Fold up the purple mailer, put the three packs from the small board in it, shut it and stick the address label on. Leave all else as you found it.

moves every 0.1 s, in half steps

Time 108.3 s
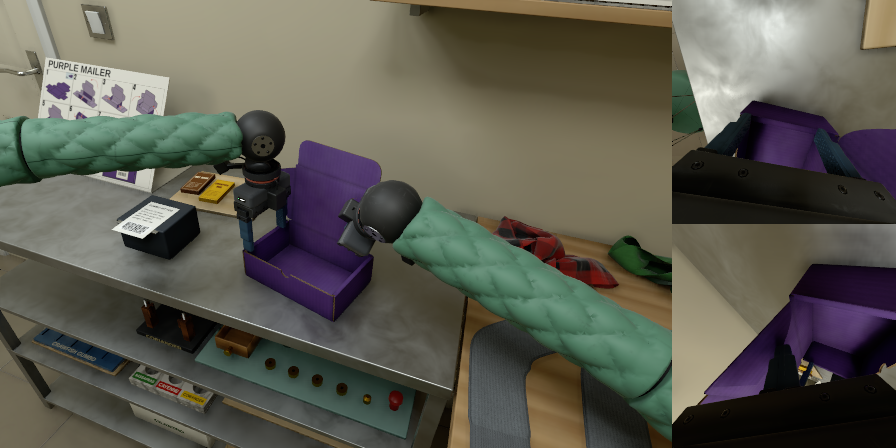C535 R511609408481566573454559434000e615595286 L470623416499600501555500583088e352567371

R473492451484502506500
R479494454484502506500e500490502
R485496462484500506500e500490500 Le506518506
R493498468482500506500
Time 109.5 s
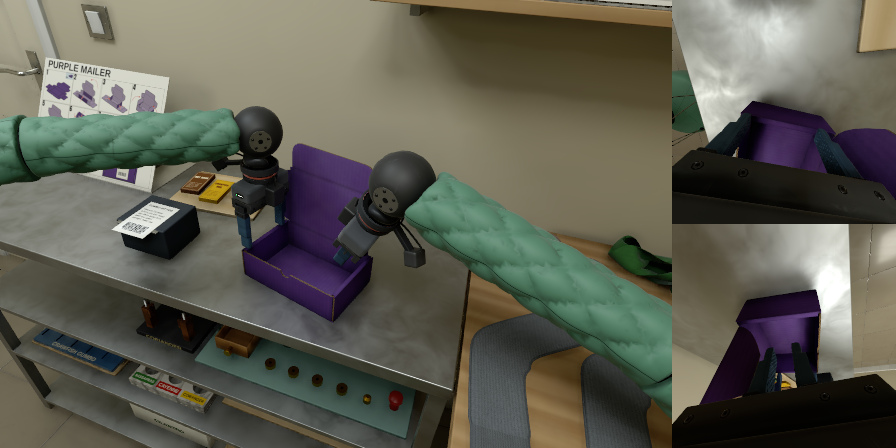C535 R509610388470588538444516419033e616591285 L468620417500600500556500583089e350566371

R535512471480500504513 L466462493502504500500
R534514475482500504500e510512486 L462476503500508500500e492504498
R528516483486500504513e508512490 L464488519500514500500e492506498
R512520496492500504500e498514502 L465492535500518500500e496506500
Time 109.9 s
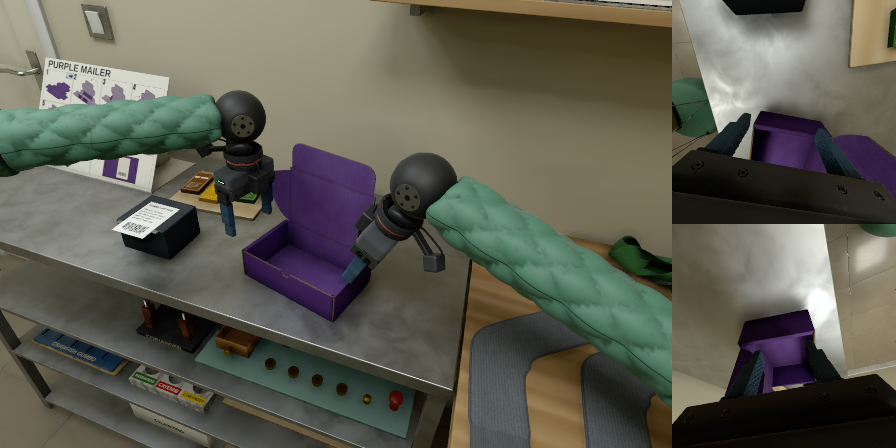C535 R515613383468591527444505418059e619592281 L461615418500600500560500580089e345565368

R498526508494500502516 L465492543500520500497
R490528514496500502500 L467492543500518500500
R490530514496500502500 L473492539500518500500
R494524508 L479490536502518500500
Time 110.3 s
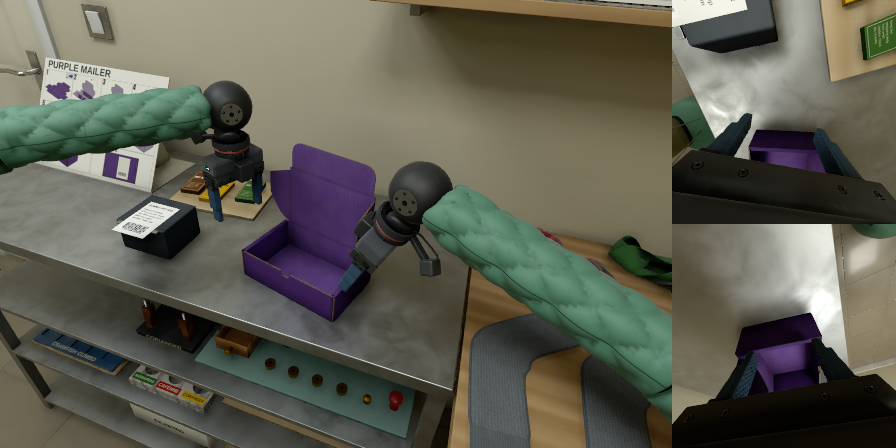C535 R514619386467591523444500417075e617595283 L454614428500600500571500571086e342566368

R496516502 L485492534502516502500
R498510498 L487492534502516502500
R498510498 L489492536500518500500
R500508498 L491492536500518500497e526504510
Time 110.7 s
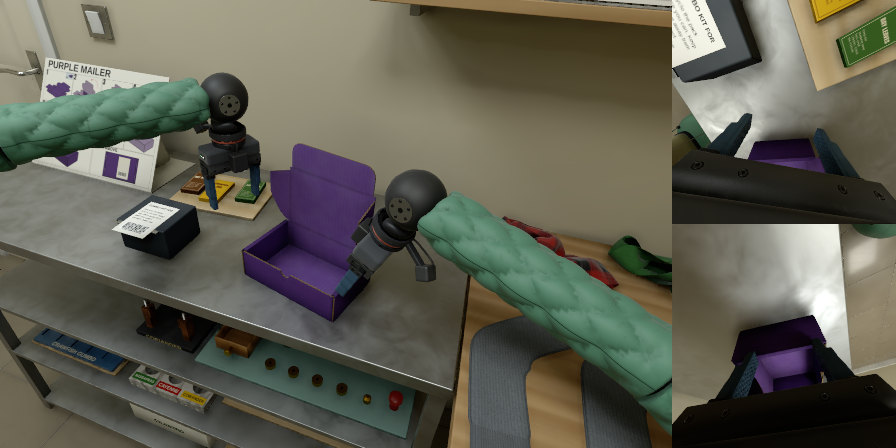C535 R513622386467591523444500417075e617597284 L451613435500600500579500561086e344567368

R498510498 L491492540500520500500e530504513
R500510498 L495492544502524500500e538504517
R498514500 L499494548502526500500e540506517
R498520500500500500500 L503496548502526500500
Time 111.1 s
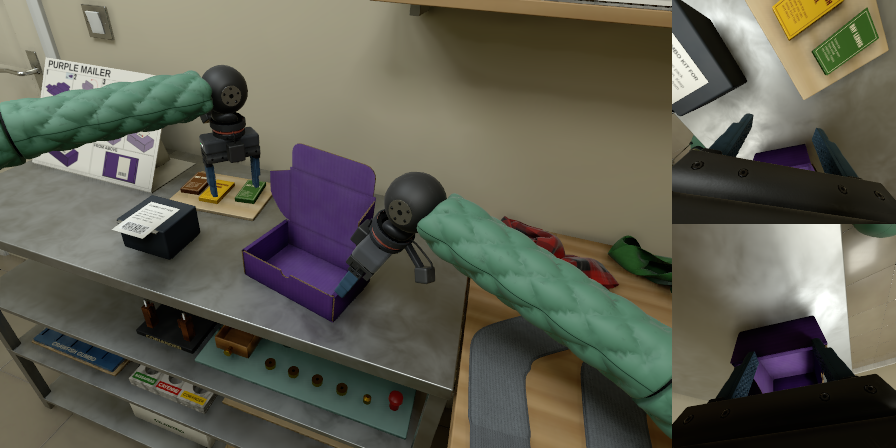C535 R513623386466591523444500417075e616598284 L450612445500600500588500547083e348567370

R498524500 L503496546500522500500
L503496544500520502500
L503498542500520502500
L503498544502520500500
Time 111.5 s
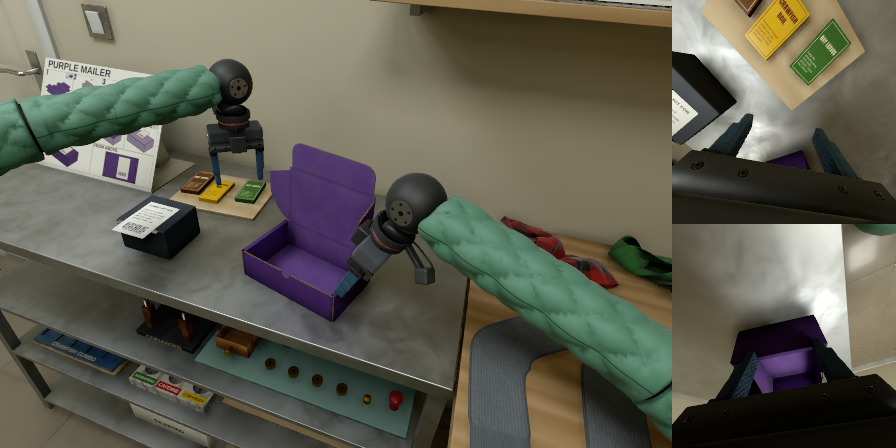C535 R513623387465591524444500417075e617598284 L451611455500600500594500533083e355568372

L503498548502522500500
L503496558502524500500e560504517
L503498564500526500500e572504519
L501498560502524500500
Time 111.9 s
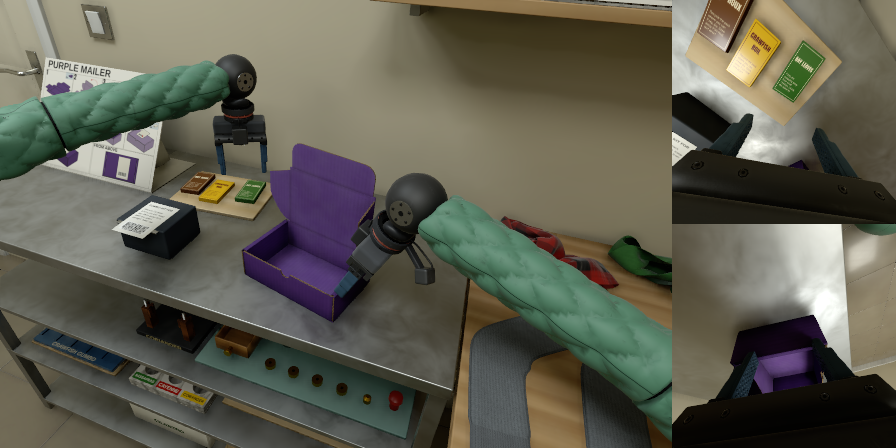C535 R513623387465591524444500417075e617598284 L451611467500600500599500516083e364568375

L499500550502522500500
L497498542502518500500
L499500534500516500500
L497502532502518500500
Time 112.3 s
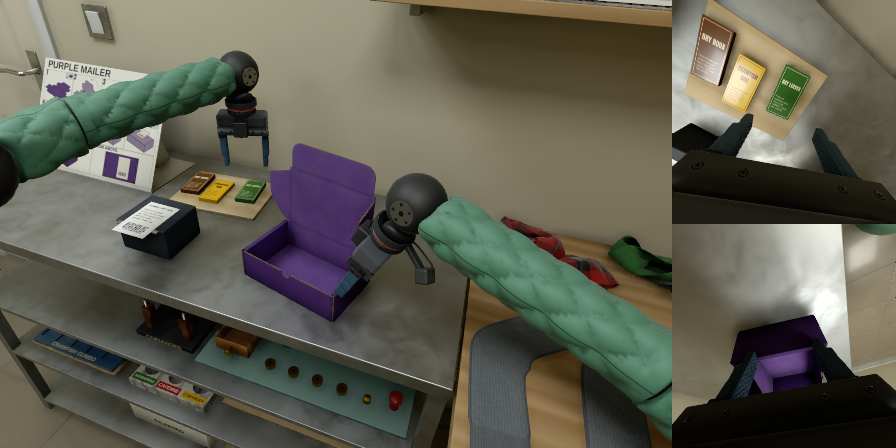C535 R513623387465591524444500417075e617598284 L451612477500600500600500502083e372569377

L499504530502518500500
L498504524502518500500
L500504516500516502500
L498504510500514502500
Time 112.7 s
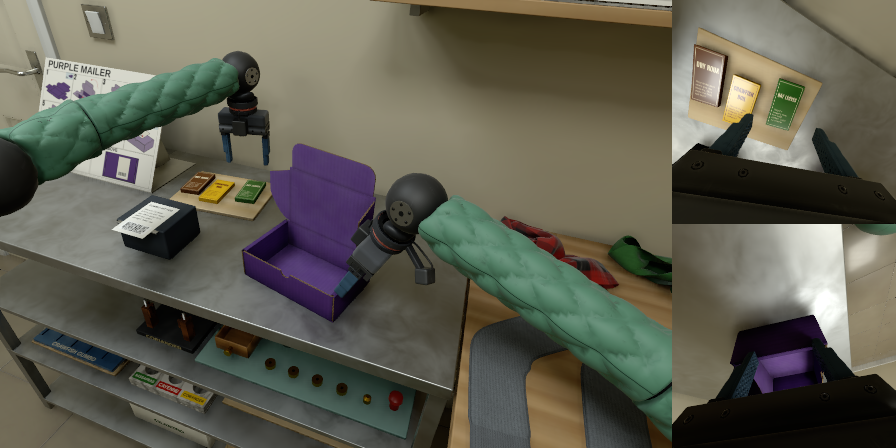C535 R513623387465591524444500417075e617598284 L450614482500600500599500489083e378571378

L500506508500512500500
hold
L500500500502502500500
hold
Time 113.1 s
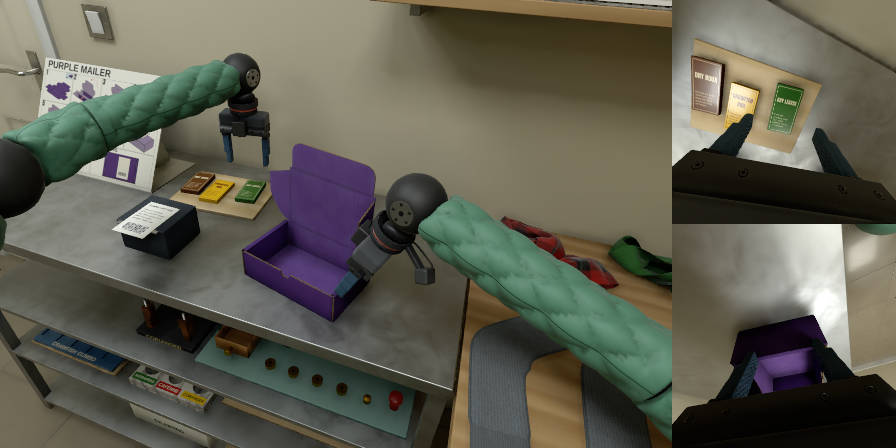C535 R513623387465591524444500417075e617598284 L450615483500600500599500484083e379572378

hold
L502508496500500500497
L502524496500500500493e522512506
L502540498
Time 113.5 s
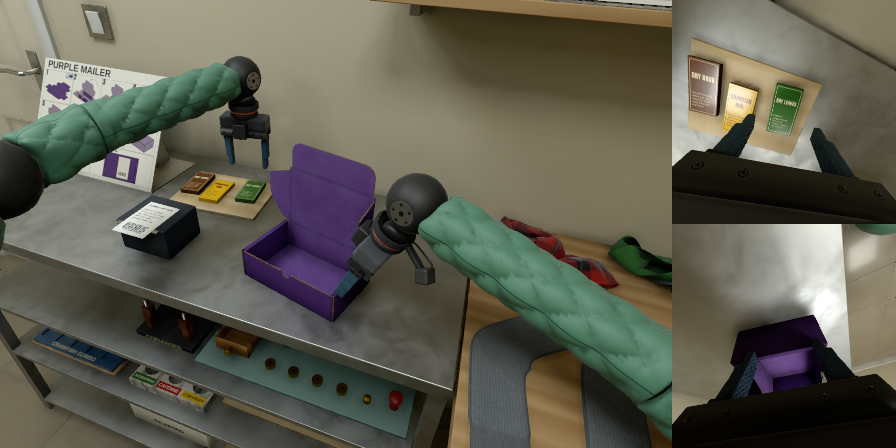C535 R513623387465591524444500417075e617598284 L450617483500600501599500484076e378572378

L502546498500502500497
L502552496
L502548496
L502536496
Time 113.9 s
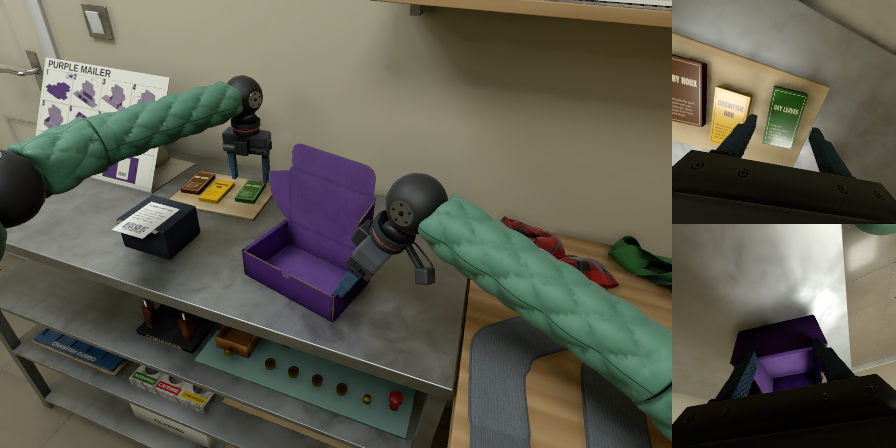C535 R513623387465591524444500417075e617598284 L451628483500600500598500483073e377577379

L502526498
L500518498
L500518498
L500516498
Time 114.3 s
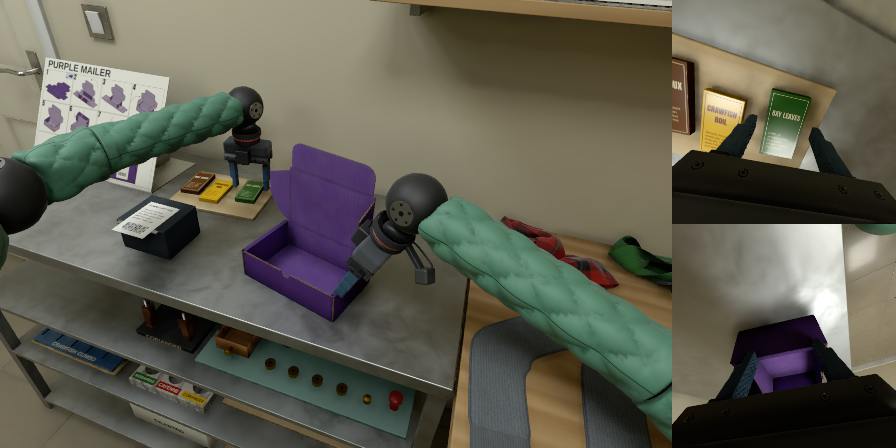C535 R513623387465591524444500417075e617598284 L451633483500600501598500483073e377580379

L500514498
L500508498
hold
hold
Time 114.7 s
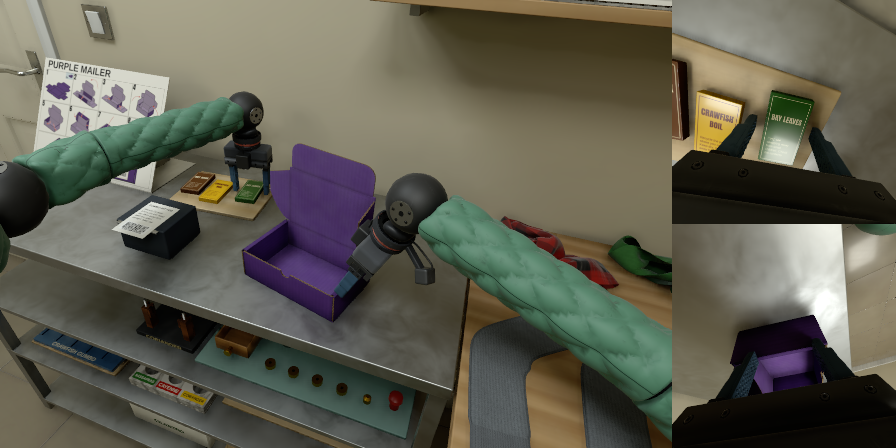C535 R513623387465591524444500417075e617598284 L451636483500600501598500483073e377581379

L502496496500500500476
hold
hold
hold
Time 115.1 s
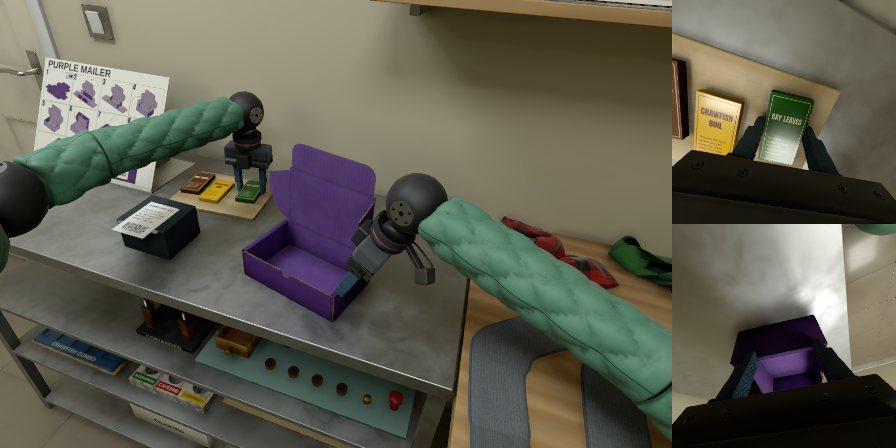C535 R513623387465591524444500417075e617598284 L451636483500600500598500483051e377581379

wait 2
L500482498
L500466498e526490503
L500450494500494500500e524478500
L500446486500490500500
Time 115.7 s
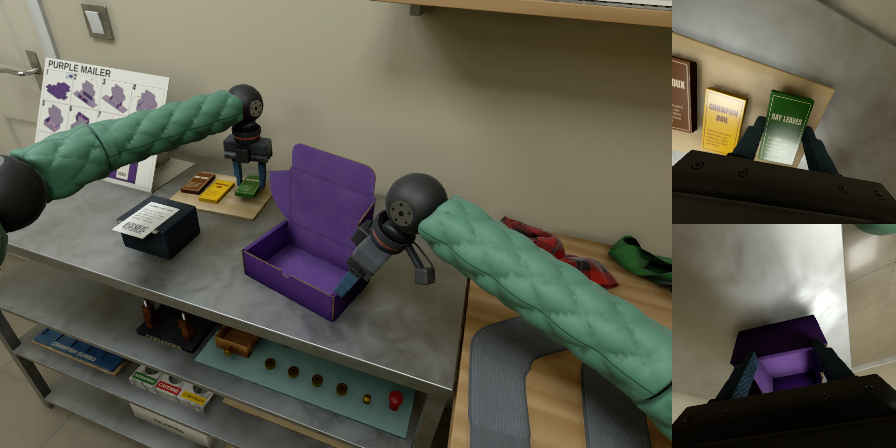C535 R513623387465591524444500417075e617598284 L451630483500600500599500484051e377578379

L501448474500484500500
L501450460500480500500
L501454436498474500500
L500454416498470500500e450480487
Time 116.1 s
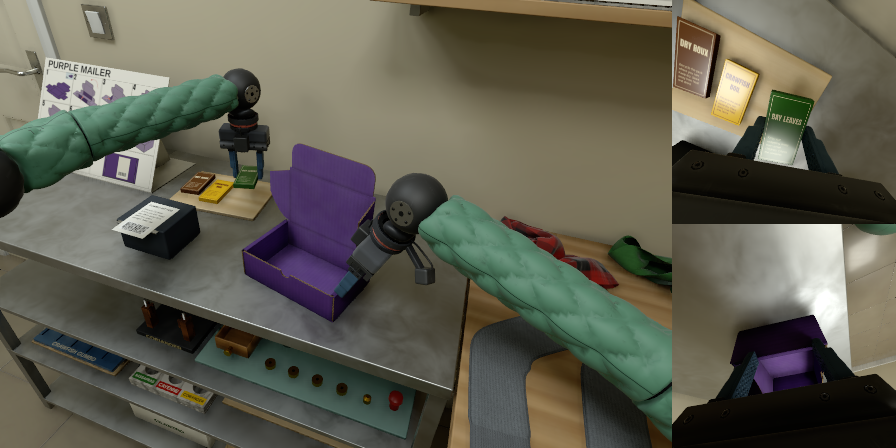C535 R513623387465591524444500417075e617599284 L451620475500600500600500499051e369573377

L502462408500468500500
L502468408500470500500
L501478424498474500500
L501484438498478500500
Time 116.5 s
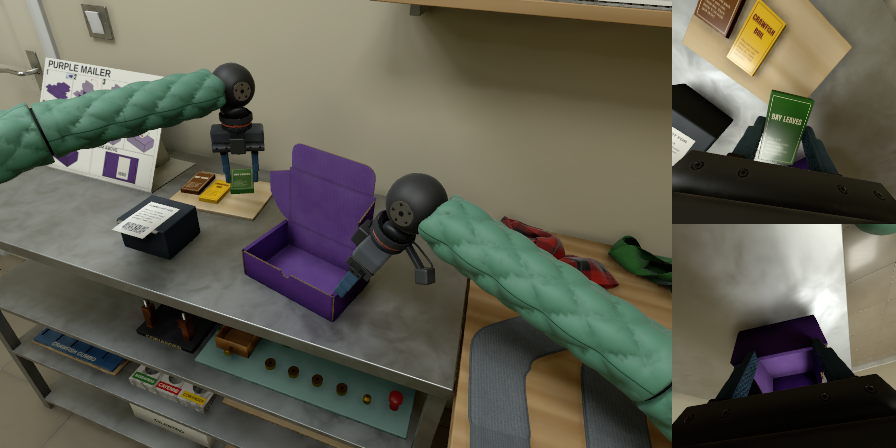C535 R513623387465591524444500417075e617599284 L451614457500600501598500519051e356569373

L503486448498480500500e482494492
L503488452498482500500
L503488454498482500500
L503494456500482500500
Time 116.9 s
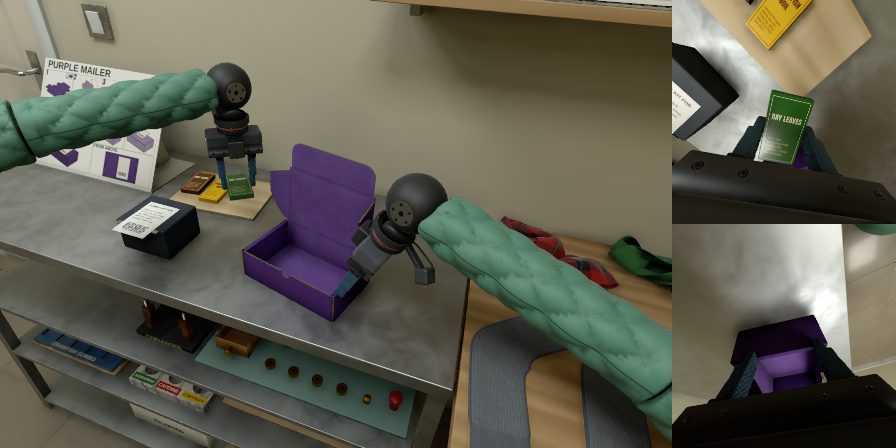C535 R513623387465591524444500417075e617598284 L451612447500600500594500533051e350567371

L505494458500482500500
L505494458500480500500
L507494454498478500500
L509496452498476500500e498494498
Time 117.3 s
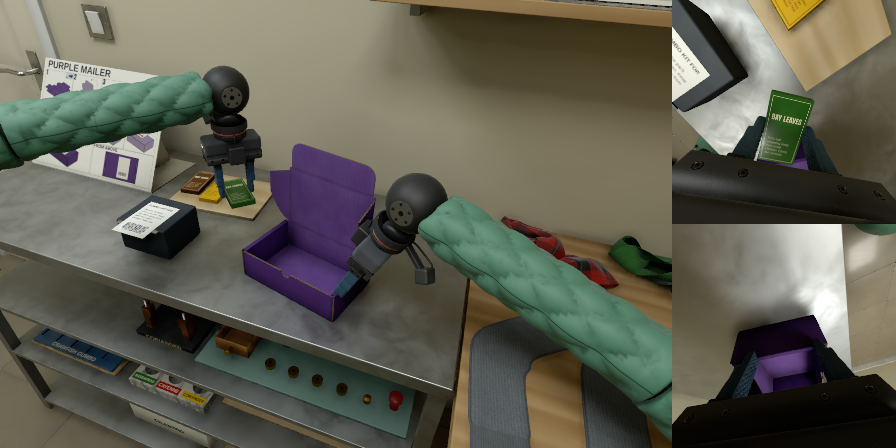C535 R513623387465591524444500417075e617598284 L452611438500600500589500546051e346567369

L515502446500472500500
L519506438500468500500
L523512434500464500500
L527512437500464500500
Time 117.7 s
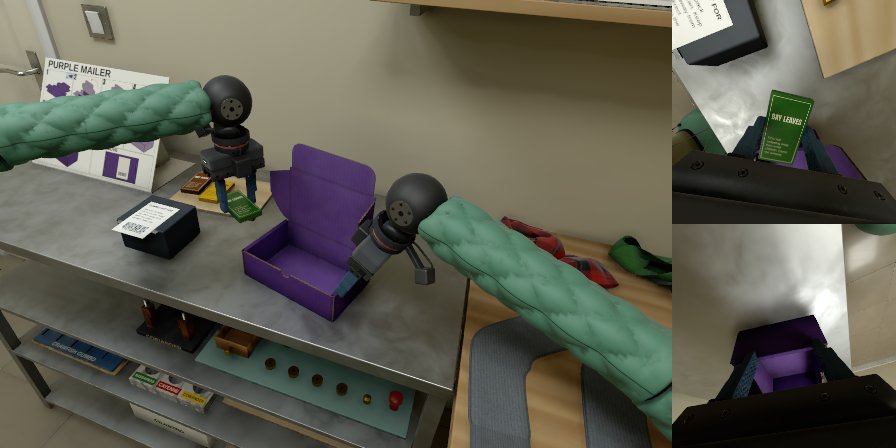C535 R513623387465591524444500417075e617599284 L455612427500600501576500565051e343566368

L531512447498468500500
L529508459498474500500e520500508
L529506467500478500500e522496508
L527502473500482500500e522496508
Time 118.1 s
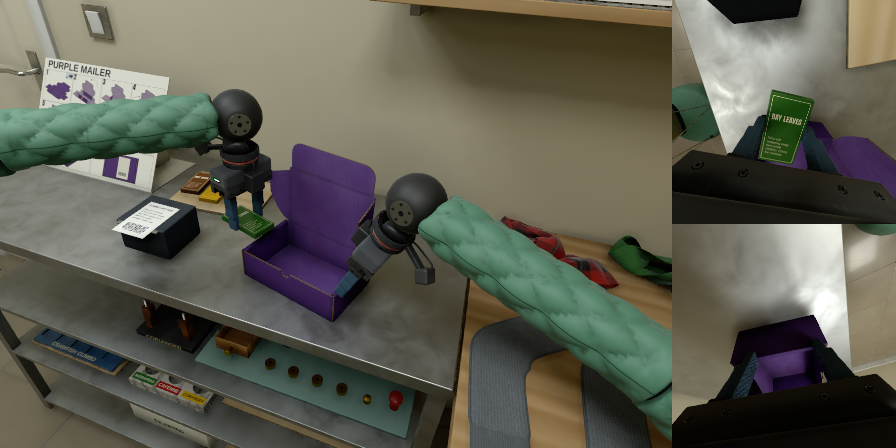C535 R513623387465591524444500417075e617598284 L461615418500600500561500579051e345565368

L532500475500488500500
L540500475500494500500
L561502467
L577504459e564498521
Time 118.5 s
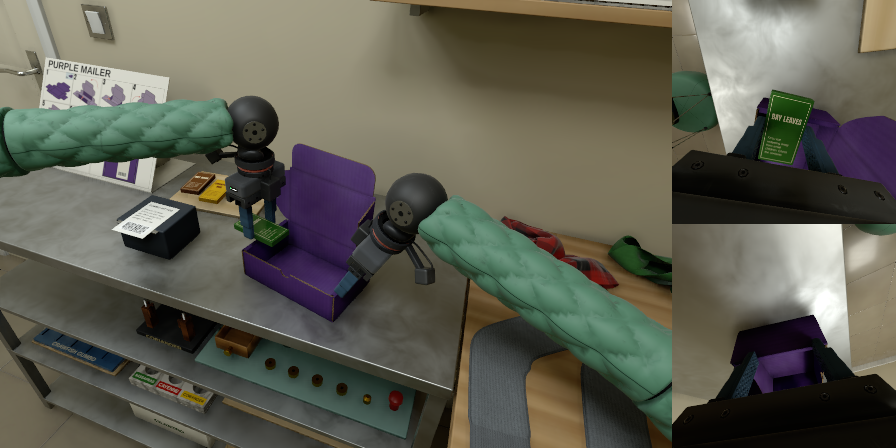C535 R513623387465591524444500417075e617598284 L470616412500600500556500583051e351564370

L585508458e572496521
L583510460e574500521
L563510471e558504517
L542508481
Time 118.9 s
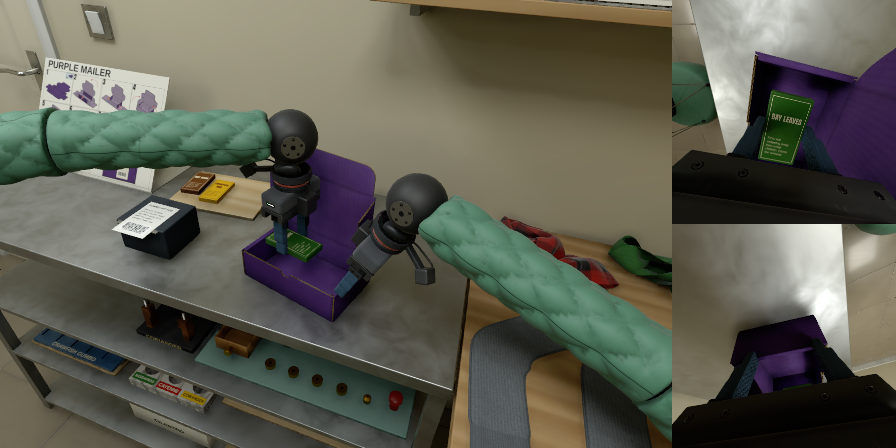C535 R513623387465591524444500417075e616598284 L486618404499600500556500583051e363563374

L520504490
hold
hold
hold
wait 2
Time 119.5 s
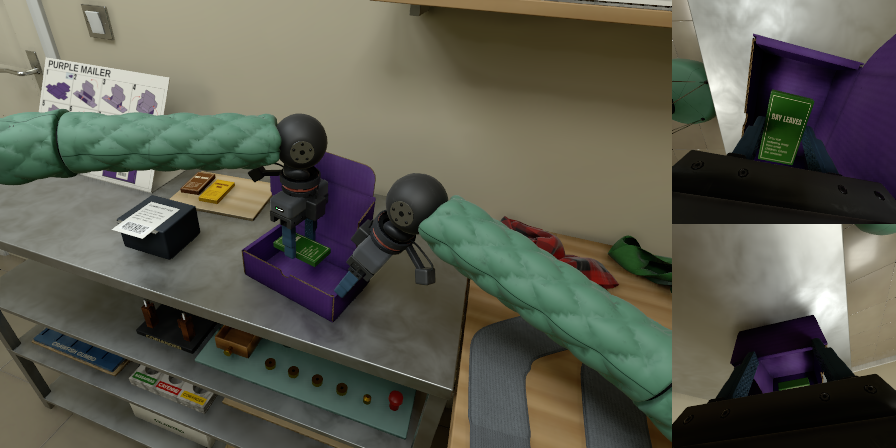C535 R513623386465591524444500417075e617598284 L488619403500600500556500583051e365563374

L498498500
hold
hold
hold
L500514500
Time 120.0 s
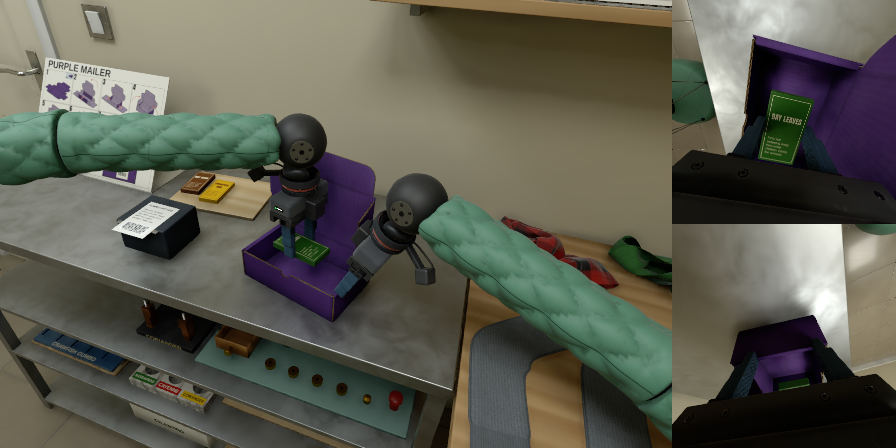C535 R513623386465591524444500417075e617598284 L488619403500600500556500583051e365563374

L500532500
L500548500
L500552500500498500500
L502554498e512528508
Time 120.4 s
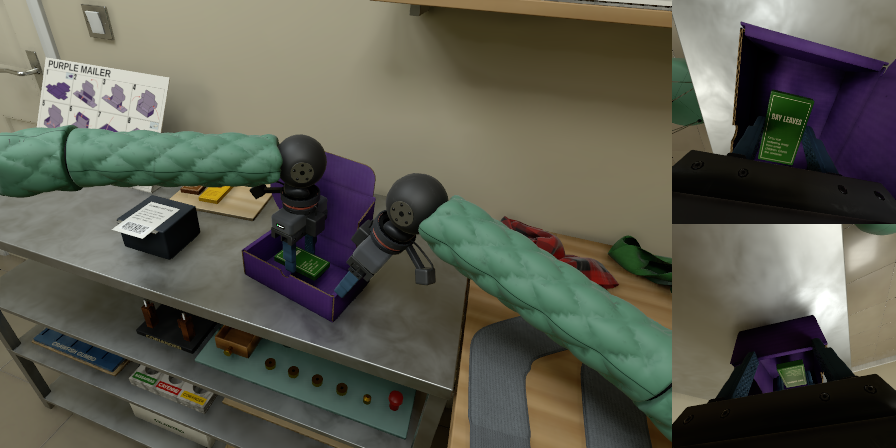C535 R513623387465591524444500417075e617598284 L488629404500600500556500583051e365568375

L502548500e508524506
L500536500500500498500e510522506
L500522498
L500512498
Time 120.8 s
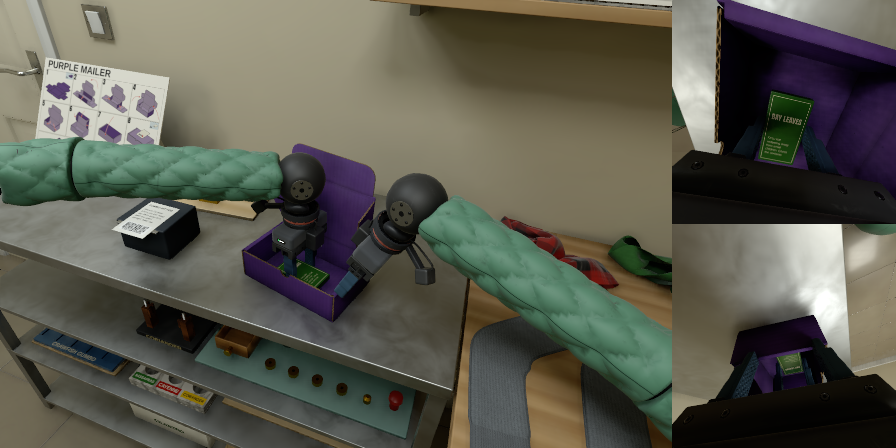C535 R513623387465591524444500417075e617598284 L489636404500600500556500583051e365571376

L500510498500500500517
hold
hold
hold
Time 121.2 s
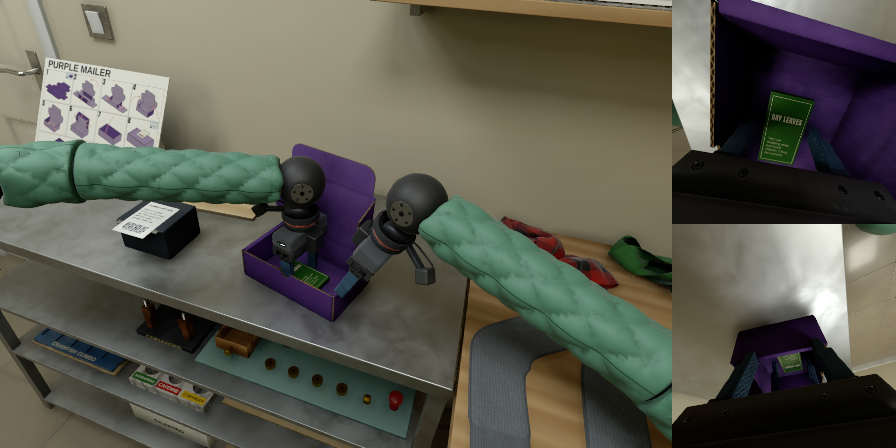C535 R513623387465591524444500417075e617598284 L489638404500600500556500583068e365572376

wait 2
L500482498
L500464498
L498438498
L496422498e508470496
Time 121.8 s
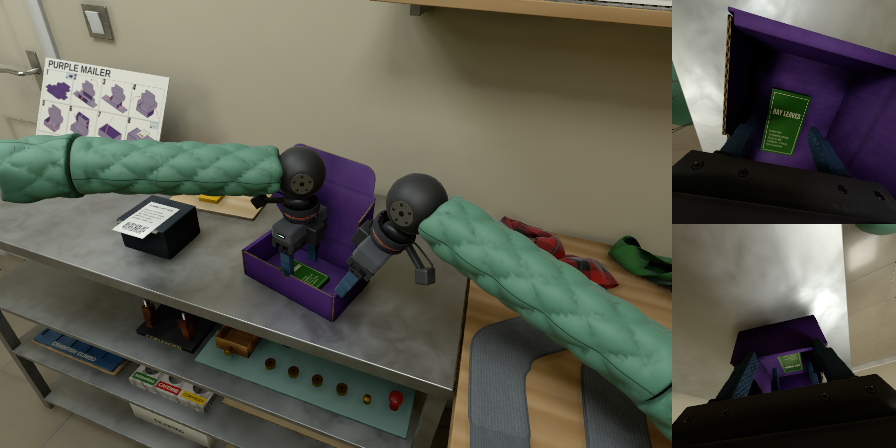C535 R513623387465591524444500417075e617598284 L488631404500600500556500583068e365569376

L490420502e504466494
L480428506
L452452517
L425472529
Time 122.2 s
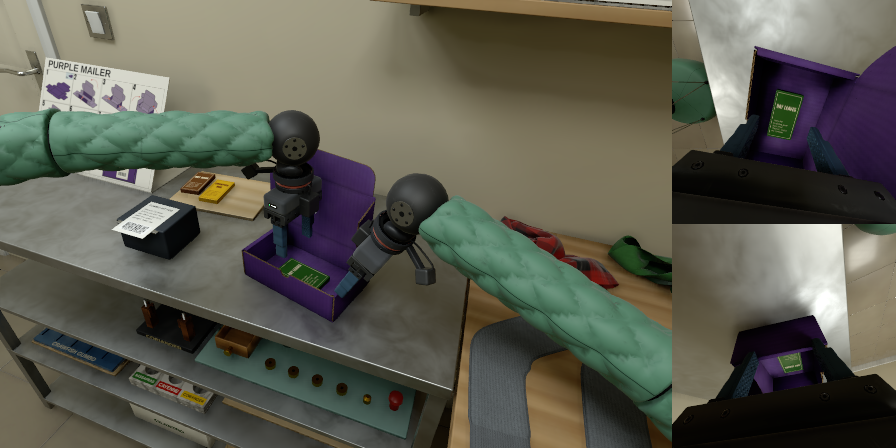C535 R513623386465590524444500417075e616598284 L484617405500600500556500583068e361563373

L409486540e438508483
L413492542e444508483
L427494537e458510487
L447496529500502502500e474514493
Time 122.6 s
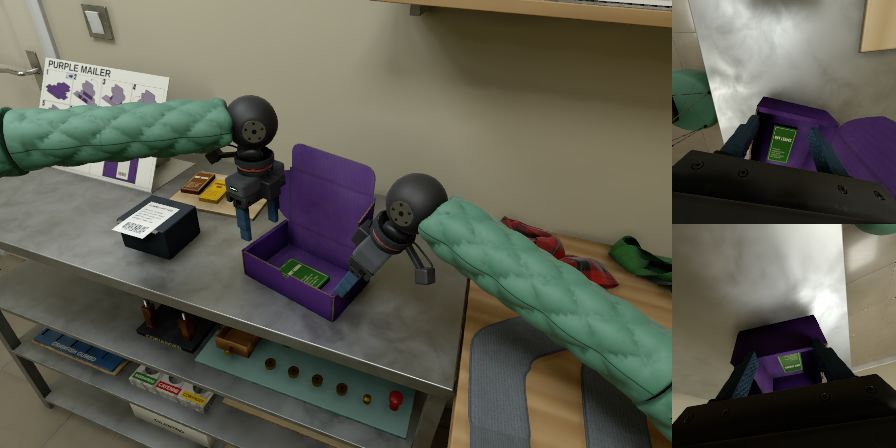C535 R513623387465591524444500417075e617599284 L466615414501600500556500583068e348565369

L466496521500508502500e488510498
L472496519500516500503e490508498
L474496521500520500500
L476496526502520500505
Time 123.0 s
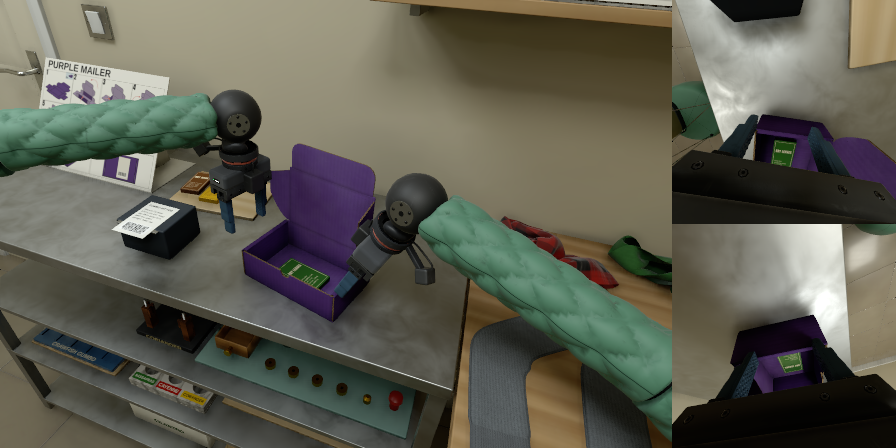C535 R513623387465591524444500417075e617599284 L459615419500600499563500577071e344566368

L475494530502520500500
L473492531500522500500
L473492535500524500500
L473494539500524500504
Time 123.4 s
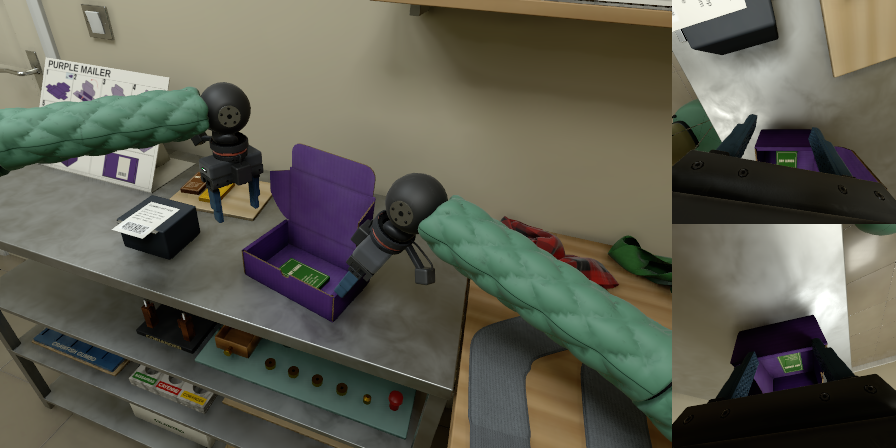C535 R513623387465591524444500417075e617599284 L454614426501600500575500566073e342567367

L473494545500524500500e512504506
L471494549500526500500
L473494553502528500500
L473496553502528502504
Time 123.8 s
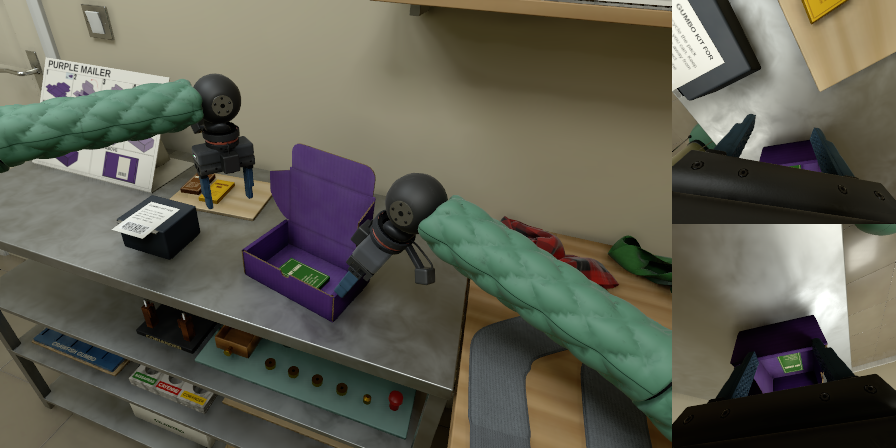C535 R513623387465591524444500417075e617599284 L448614436501600499586500551077e342568368

L473496557502528502500
L475496560502526500500
L473498565500528500500e530506513
L471498569500530500500e536502515
